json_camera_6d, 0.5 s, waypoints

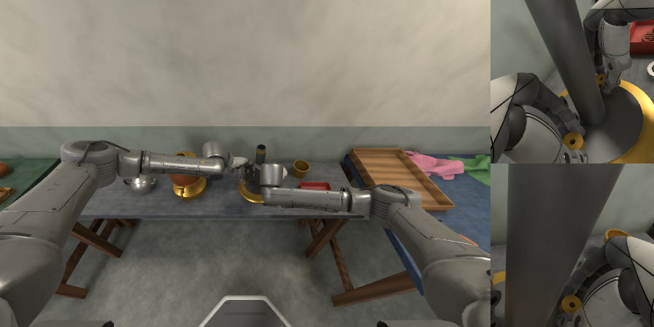R 114 77 800, -19 53 83, 70 -51 49, 16, tips 16 36 134, 25 67 135, 7 70 137, -11 62 131. L 7 77 800, 18 81 56, -71 50 -49, 16, tips 16 -36 134, 25 -66 136, 6 -69 135, -11 -60 132. Base. Head 0 46. Camera 684, 0 -69 -72
{"right": {"position": [0.114, 0.077, 0.800], "rotation": [-0.685, -0.675, 0.275, 0.703, -0.513, 0.492], "gripper": 0.016, "thumb": [0.016, 0.036, 0.134], "index": [0.025, 0.067, 0.135], "middle": [0.007, 0.070, 0.137], "ring": [-0.011, 0.062, 0.131]}, "left": {"position": [0.007, 0.077, 0.800], "rotation": [0.675, 0.313, -0.669, -0.715, 0.504, -0.485], "gripper": 0.016, "thumb": [0.016, -0.036, 0.134], "index": [0.025, -0.066, 0.136], "middle": [0.006, -0.069, 0.135], "ring": [-0.011, -0.060, 0.132]}, "base": [0.000, 0.000, 0.000], "head": [0.000, 0.800]}

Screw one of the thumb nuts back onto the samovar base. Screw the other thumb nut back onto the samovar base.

{"right": {"position": [0.114, 0.079, 0.799], "rotation": [-0.625, -0.712, 0.320, 0.763, -0.468, 0.447], "gripper": 0.000, "thumb": [0.016, 0.047, 0.130], "index": [0.024, 0.060, 0.133], "middle": [0.007, 0.061, 0.133], "ring": [-0.011, 0.063, 0.131]}, "left": {"position": [0.005, 0.075, 0.801], "rotation": [0.618, 0.349, -0.704, -0.767, 0.461, -0.445], "gripper": 0.001, "thumb": [0.016, -0.047, 0.130], "index": [0.024, -0.056, 0.133], "middle": [0.006, -0.064, 0.133], "ring": [-0.011, -0.060, 0.132]}, "base": [0.000, 0.000, 0.000], "head": [0.000, 0.800]}
